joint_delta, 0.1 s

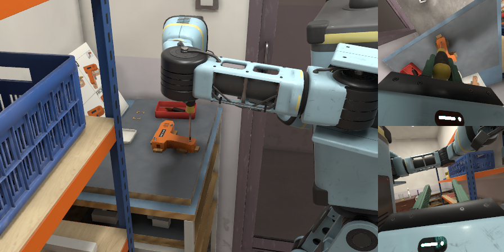R joints 4 10 -27 127 -73 47 -76, 275 34 1119, 10 90 42, 99 -11 1, 52. L joints 103 14 -89 88 -87 92 -134, 459 22 1071, 1 1 -100, 47 88 2, 29. Torso joints 507. Base. Camera 15 989 1571, 36 -79 -49, -91 -42 0

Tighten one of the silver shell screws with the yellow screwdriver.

R501500500500500500500500 L502502495506500493284471 B500500500
